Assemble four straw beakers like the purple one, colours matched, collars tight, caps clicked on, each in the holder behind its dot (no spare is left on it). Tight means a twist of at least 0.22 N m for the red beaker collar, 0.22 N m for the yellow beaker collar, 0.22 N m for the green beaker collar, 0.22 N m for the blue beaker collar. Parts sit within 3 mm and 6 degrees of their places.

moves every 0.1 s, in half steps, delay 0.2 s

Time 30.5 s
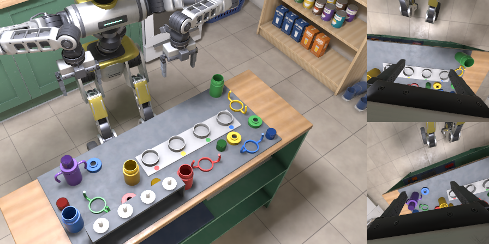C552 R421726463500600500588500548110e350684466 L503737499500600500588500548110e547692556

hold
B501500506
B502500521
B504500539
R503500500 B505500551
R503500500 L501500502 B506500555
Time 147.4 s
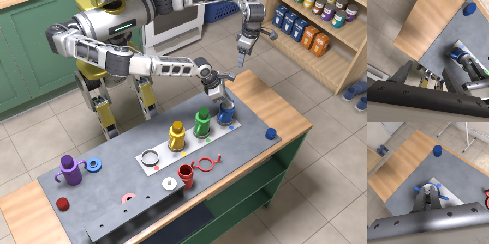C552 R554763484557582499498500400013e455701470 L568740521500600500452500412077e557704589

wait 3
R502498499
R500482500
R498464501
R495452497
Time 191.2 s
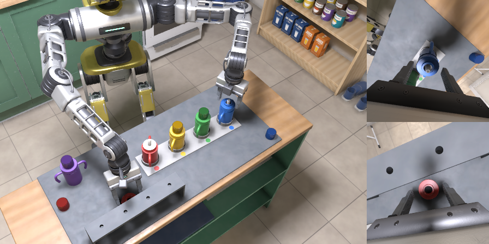C552 R464783389516594469412499452073e405710453 L553764484500600500585500448070e563711556

hold
L500510500
L500518500
L501516502
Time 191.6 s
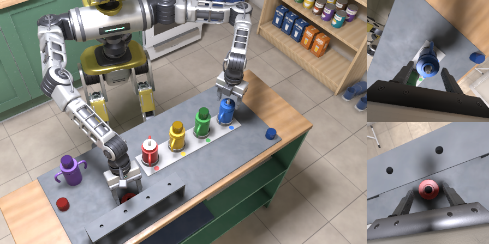C552 R464783389516594469412499452073e405710453 L553764484500600500585500447070e563711556

L501508502
hold
L500500500500500500460
L499500498500500500460
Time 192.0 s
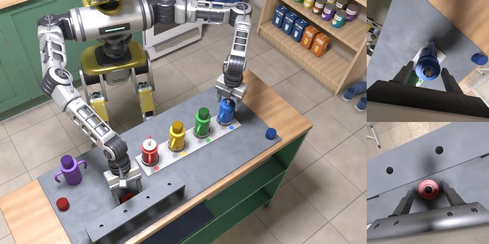C552 R464783389516594469412499452073e405710453 L553767484500600500585500447070e563712556

L500500500500500500460
L500500500
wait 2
L500500500500500500460
L500500500500500500490
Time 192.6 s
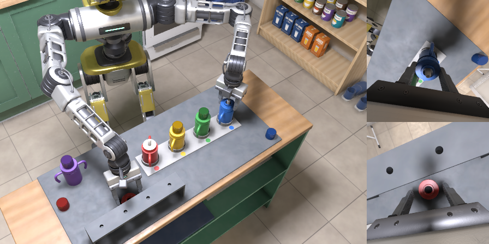C552 R464783389516594469412499452073e405710453 L553767484500600500585500447056e563712556

L500500500500500500490
L500502500500500500490
L500506500500504500500
L500508500500522500500
L500512500500546500500
L500514500500578500500
Re498500501 L500514500500602500500e500496500
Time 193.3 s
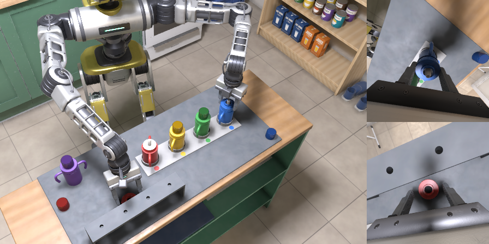C552 R464783389516594469412499452073e405710453 L553767484500600500581500441056e563712556

L500514500500612500500
L500514500500614500500
L500514500500614500500
L500514500500614500500
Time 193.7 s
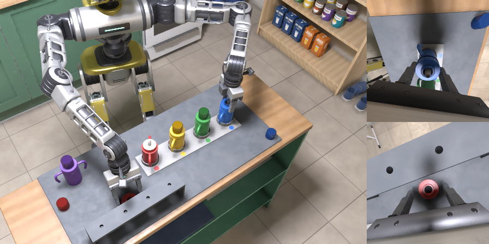C552 R464783389516594469412499452073e405710453 L553767484500600500535500406056e563712556

L500514500500614500500
L500514500500614500500
L500514500500614500500e498498501
L501514502500614500500e498496501
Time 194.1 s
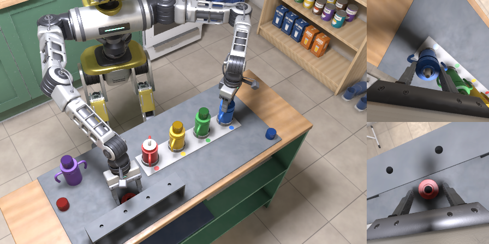C552 R464783389516594469412499452073e405710453 L553768484500600500452500412056e563712556

L501514502500614500500
L501514502500614500500
L500514500500614500500
L500514500500614500500
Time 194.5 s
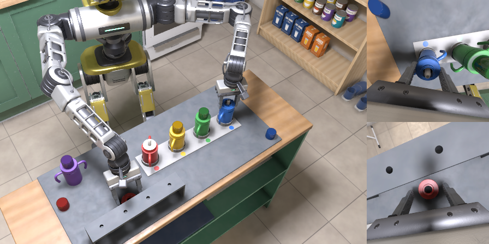C552 R464783389516594469412499452073e405710453 L553768484500600500401500490056e563712556

L501514502500614500500
L501514502500614500500e498500501
L501514502500616500500e499498498
L500514500500616500500
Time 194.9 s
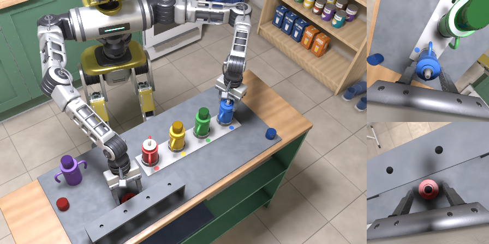C552 R464783389516594469412499452073e405710453 L553768484500600500427500569056e563713556

L500514500500614500500
L501514502500614500500
L501514502500614500500
L501514502500614500500e498500501
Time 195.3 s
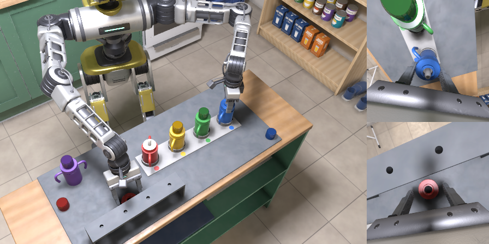C552 R464783389516594469412499452073e405710453 L553768484500600500505500600056e563712556

L500514500500614500500e498496501
L500512500500612500500
L500510500500602500500
L500506500500588500500
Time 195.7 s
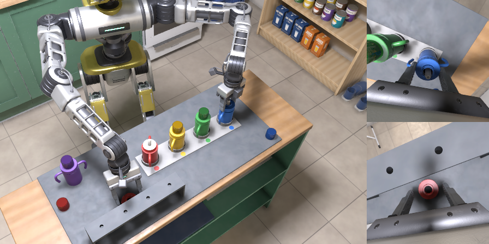C552 R464783389516594469412499452073e405710453 L553768484500600500579500561056e563712556

L500504500500554500500
L500500500500520500513
hold
hold
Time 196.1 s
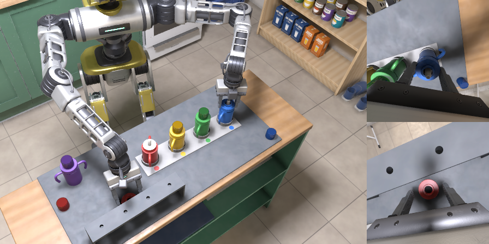C552 R464783389516594469412499452073e405710453 L553768484500600500600500505056e563712556

L500496500
L500492500500496500500
L500482500500470500500
L502474499500440500500
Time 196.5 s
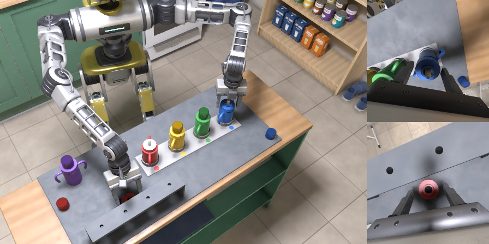C552 R464783389516594469412499452073e405710453 L553768484500600500600500503069e563712556

L502482499500414500500
L500494500500396500500e499492498
L498500501500390500500
L498500501500388500474
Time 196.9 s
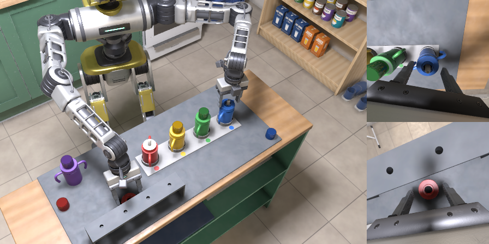C552 R464783389516594469412499452073e405710453 L553764484500600500590500543069e563711556

L500502500500386500500
L502500499500386500500
L500500500500388500500
L500500500498388501500e500494503
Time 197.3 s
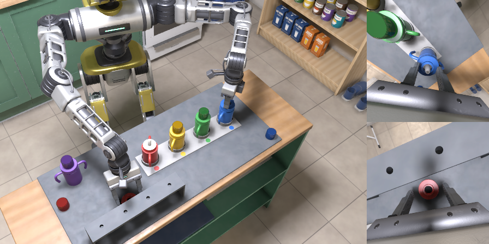C552 R464783389516594469412499452073e405710453 L553764484500600500527500596043e563711555

L500500500498388501500
L500500500500388500500
L500502500502388499500
L500500500500388500500
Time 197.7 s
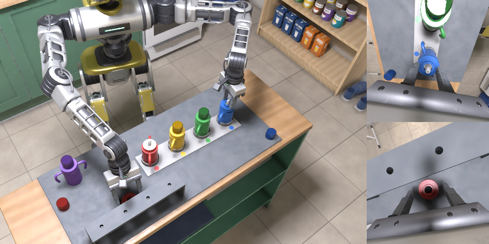C552 R464783389516594469412499452073e405710453 L553763484500600500445500583043e563710556

L500500500500386500500
L500500500500386500500e499494498
L500500500500388500500
L500498500499388498500
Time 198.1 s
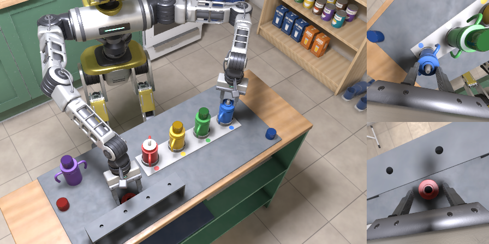C552 R464783389516594469412499452073e405710453 L553763484500600500401500512043e563711555

L500500500500388500500
L500502500500390500500
L500502500500402500500
L500502500500422500500
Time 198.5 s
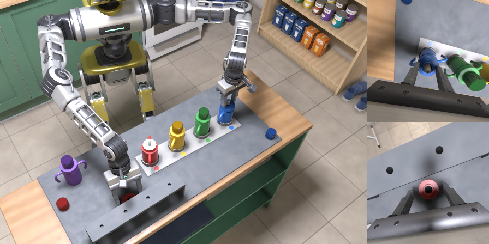C552 R464783389516594469412499452073e405710453 L553763484500600500426500433043e563711556

L500512500500456500500
L500522500
L498522501
L501526502e500500503
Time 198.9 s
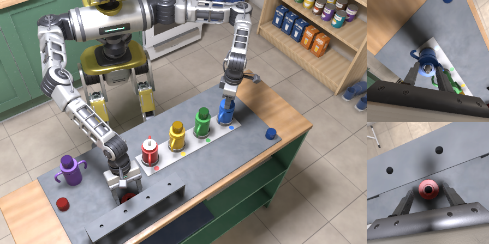C552 R464783389516594469412499452073e405710453 L553765484500600500474500404043e563711556

L501528502501500502500
R502502499
hold
hold
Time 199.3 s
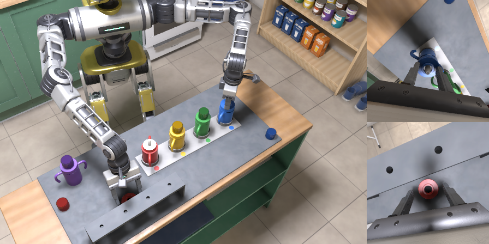C552 R464783389516594469412500452073e405710453 L553765484501600499475500403043e563711556

hold
hold
R503502498
R505502496
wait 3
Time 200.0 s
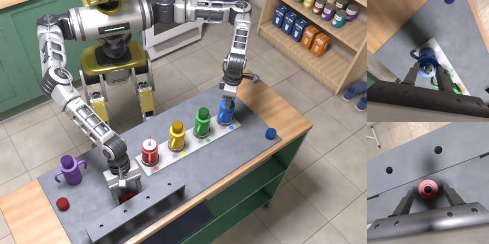C552 R464783389516594469412500452073e405710453 L553765484500600500475500403043e563711555

L501528502501532502500
L501530502501564502500
L500532503501588502500
L500536503501606502500
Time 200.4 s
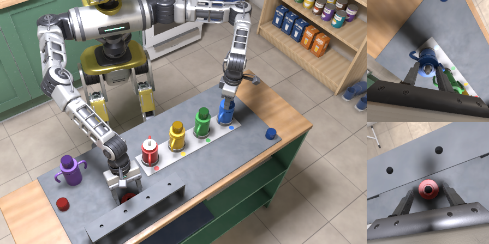C552 R464783389516594469412500452073e406710453 L553765484500600500460500408043e563711555

L501538502503614500500
L500542503503616500500e498504501
R503504498 L500544503503616500500e500506500
L502546503503616500500e499506498
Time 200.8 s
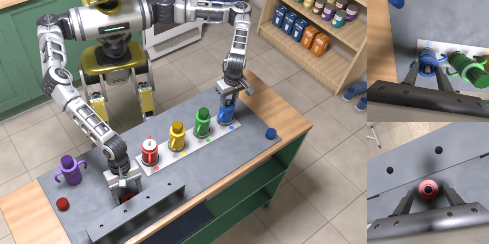C552 R464783389516594469412500452073e406710453 L553765484501600499407500463043e563712555

L502548503503616500500
L502548503504616499500
L502548503504616499500
L502548503504614499500
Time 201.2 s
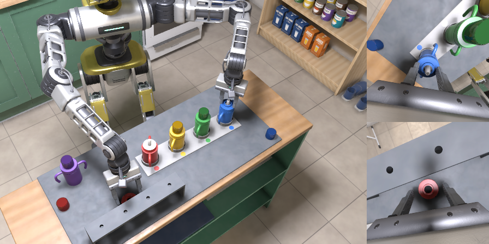C552 R464783389516594469412500452073e406711453 L552765484500600498411501546043e563711556

L502548503502614499500
L502548503502616499500
L502548503502616499500e498506501
L502548503503616500500e500506503
